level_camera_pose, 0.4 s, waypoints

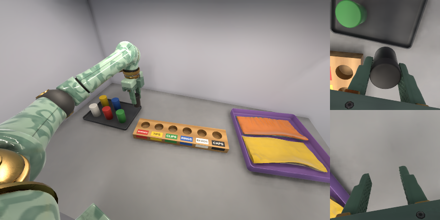R 402 380 54, 1 100 0, -39 1 -92, 45. L -138 381 514, 0 100 1, 30 -1 95, 38. Base. Head 32 41. Camera 1288, 0 66 75, 100 0 0
R601595263501600500461501408045 L466595378500600501530499595038 B500500500 E500500

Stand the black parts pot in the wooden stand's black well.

L503595362500600500531500595035 E499500
